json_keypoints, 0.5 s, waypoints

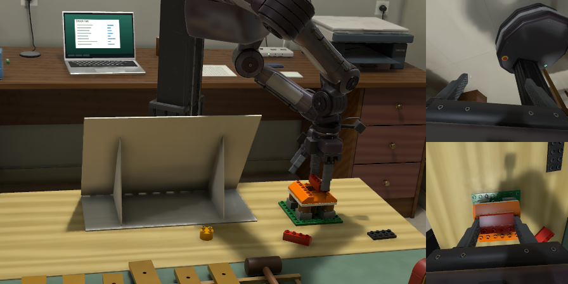R 375 -188 833, 1 0 -100, 59 -81 0, 62. L 185 349 643, -46 -19 -87, 21 -97 10, 110. Base. Camera 642 -1711 1472, -33 88 -34, 93 37 6
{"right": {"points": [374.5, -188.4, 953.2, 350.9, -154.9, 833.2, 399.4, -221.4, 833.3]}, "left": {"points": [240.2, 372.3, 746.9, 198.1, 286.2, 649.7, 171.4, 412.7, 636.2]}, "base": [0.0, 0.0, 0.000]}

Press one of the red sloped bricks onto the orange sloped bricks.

{"right": {"points": [374.1, -188.3, 945.3, 353.6, -158.9, 825.2, 396.2, -217.3, 825.4]}, "left": {"points": [240.2, 372.4, 746.8, 198.0, 286.2, 649.8, 171.3, 412.7, 636.1]}, "base": [0.0, 0.1, 0.000]}
